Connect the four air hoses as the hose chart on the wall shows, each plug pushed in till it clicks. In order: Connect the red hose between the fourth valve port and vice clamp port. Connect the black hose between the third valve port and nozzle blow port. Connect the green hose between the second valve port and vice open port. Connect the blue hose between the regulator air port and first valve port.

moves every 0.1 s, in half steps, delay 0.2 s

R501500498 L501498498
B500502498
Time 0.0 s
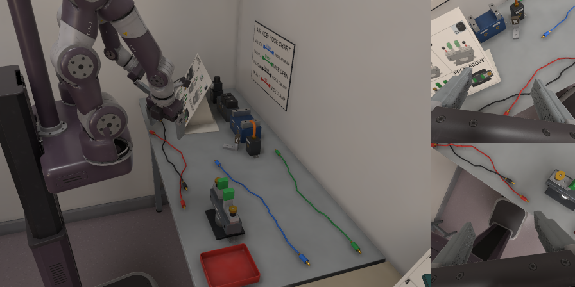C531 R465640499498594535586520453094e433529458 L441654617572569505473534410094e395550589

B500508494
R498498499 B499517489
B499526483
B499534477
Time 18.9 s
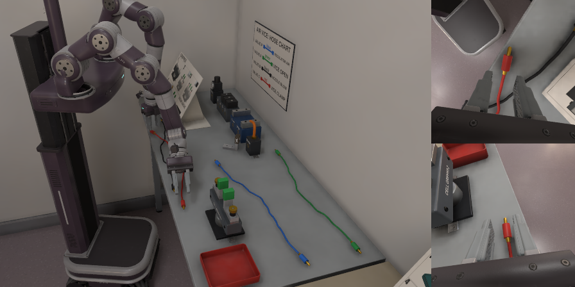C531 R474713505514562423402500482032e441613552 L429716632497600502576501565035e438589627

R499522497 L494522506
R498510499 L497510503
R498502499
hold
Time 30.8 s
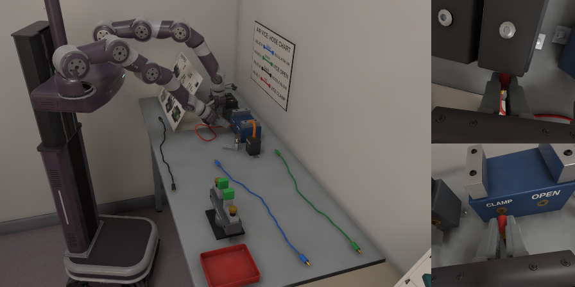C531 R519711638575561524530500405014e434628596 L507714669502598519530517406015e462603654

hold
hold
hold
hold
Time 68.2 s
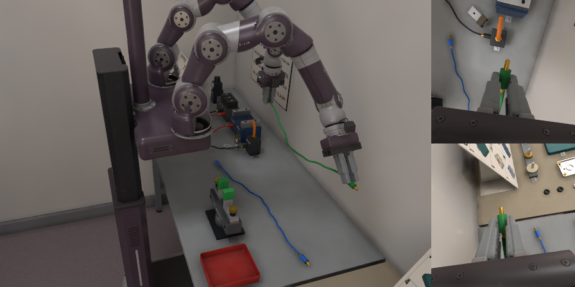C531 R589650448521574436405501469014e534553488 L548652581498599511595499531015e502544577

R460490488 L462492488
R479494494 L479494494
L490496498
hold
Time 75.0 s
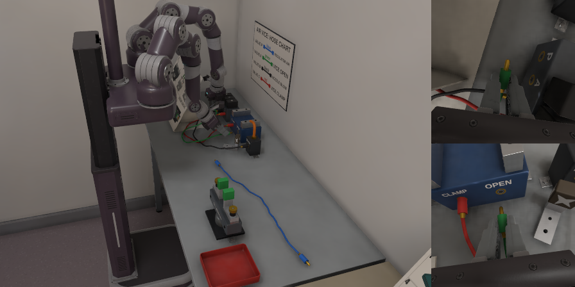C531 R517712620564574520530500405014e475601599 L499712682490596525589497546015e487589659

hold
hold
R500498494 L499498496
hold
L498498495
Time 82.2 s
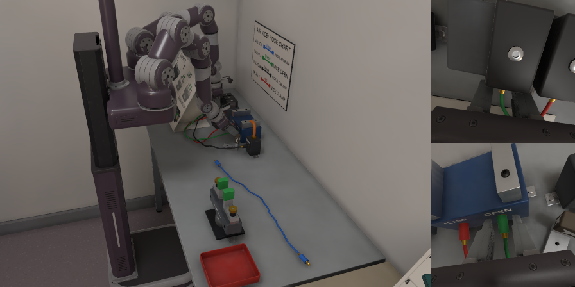C531 R526711622561574529530512405031e483600593 L504714688507599507530505405031e485588673

R468424488 L482420491503500497500
R476412491 L484408492505500493500
R485408495e486412486 L489406494505500491500
R494414498e490420488 L495418496507500492500
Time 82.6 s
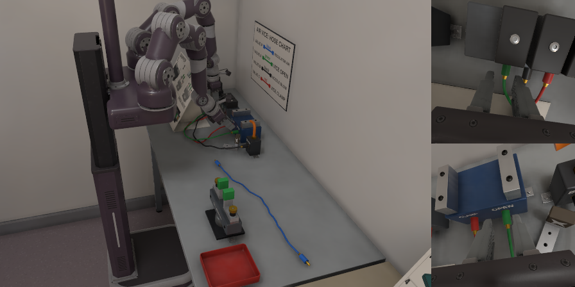C531 R520698620561574529530512405031e477586590 L501699688510599510530506405031e479573670

R499428497e491436484 L499432497506500494500
R501448498e493456485 L499452497504500495500
R503462499e495470490 L499464497501500496500
R501482498e496486492 L497482497
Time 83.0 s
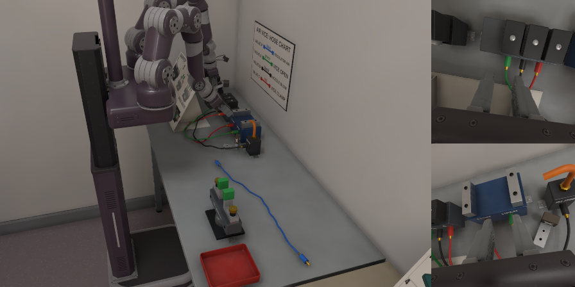C531 R519682620561574529530512405031e475571587 L501683688516598514531509405031e472561664

R498492499
hold
hold
B501499500
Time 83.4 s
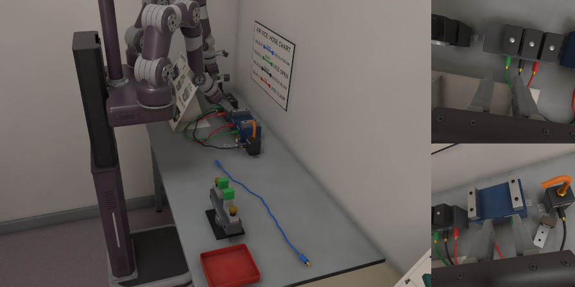C531 R519679620561574529530512405031e475570586 L501680688517597514531509405031e471559664

B505492500
B513480501
B522467502
B527459502
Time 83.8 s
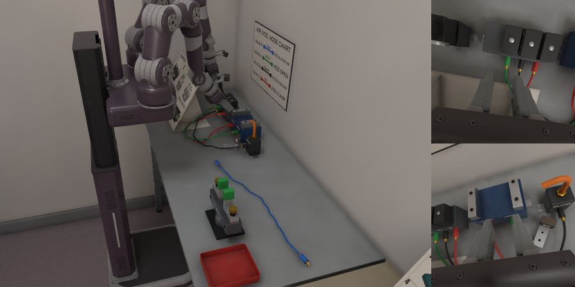C531 R520678619561574528530512405031e478570583 L502680687517597514531508405031e475559661

L510500491502500501500 B527459502
B523466502
B515479501
hold
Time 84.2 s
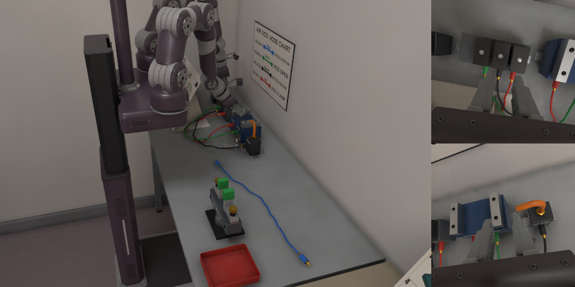C531 R537679605560574529530513406031e493570571 L518680673517597515531510405031e489559649

hold
hold
hold
hold
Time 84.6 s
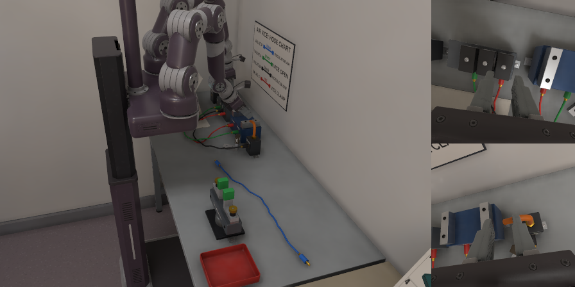C531 R538678605561574529531512406031e494569570 L519680672517597515532509406031e490559648

hold
hold
hold
hold
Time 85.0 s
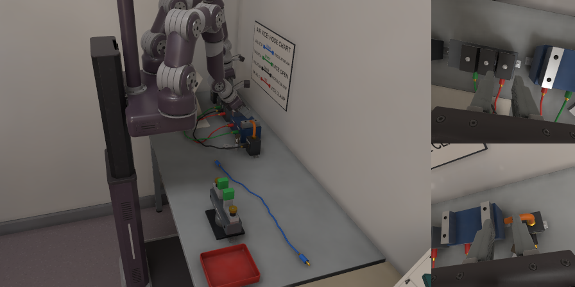C531 R540679604561574529531512406031e495570570 L521680672517597515531509405031e491559648

hold
R506498472496508499500 L499498480498494499500
R515498446492518497500 L498496463496486499500
R520496420486526497500 L496494447494478498500
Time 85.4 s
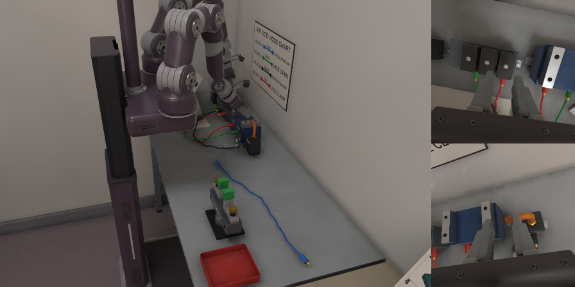C531 R539678604561574529530512405031e495569570 L520680672517597515532509406031e490559647

R523494402482532498500 L491494435492472497500
R526494388479536499500 L490494426492468497500
R526496382480540501500 L492494423490466498500
R525498379479540505500 L492496421490466498500
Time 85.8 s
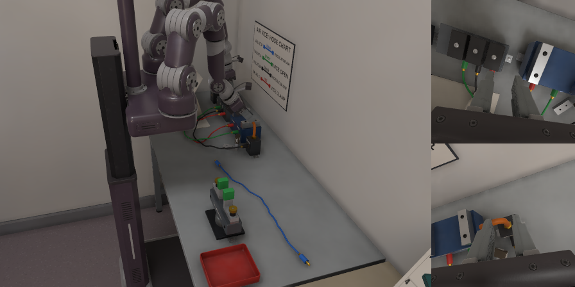C531 R543678587566575509512501401031e498567568 L519680661516598513548504412031e489558639

R525500379480540508500 L492500421490466498500
R524500381483538511500 L492500421492466499500
R522502380484538514500 L492500421492466499500
R520504380488538517500 L490504422491466501500
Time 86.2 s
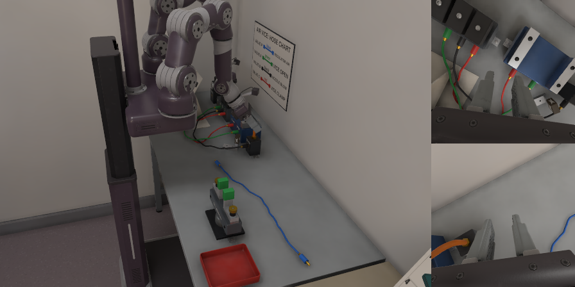C531 R549678560559578478482487403031e506565563 L518679643514598511570499429031e487557628

R519506382489538517500 L490506422491466501500
R518508385494536517500 L490508422491466501500
R517510387498534518503 L492510423492466499503
R517512387500532517500 L490512422493466502500
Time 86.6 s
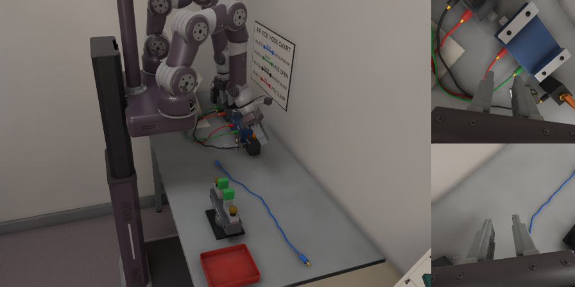C531 R553679536540582460460477411031e518564553 L516680628511599510585496448031e486558619

R517514387502532518500 L490514422493466502500
R519518390507530517500 L490516422495466502500
R520520392509530516500 L491520424495466502500
R519520394512528513500 L491522424495466502500
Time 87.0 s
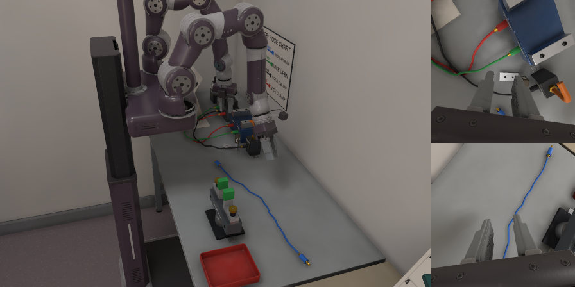C531 R556683514519588456445473421034e530565536 L514683612507599509596495471031e486561609

R519522394513526511500 L490524426495466502500
R518524396514526507500 L490524426495466502500
R520526399517526506500 L490526426497466501500e499530457
R521528399518524502500e517516442 L490528428497468501500e502534454
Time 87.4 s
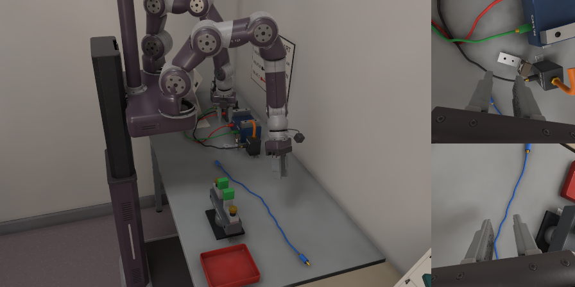C531 R560687495505592462434474429034e538568516 L513687599504600508600497492034e487565599

R521528399518522498500 L490530428497468503500
R521530399518520496500 L490532428499466504500
R523530400517520493500 L492532429499466502500
R525534403516520491500 L491536431499468502500
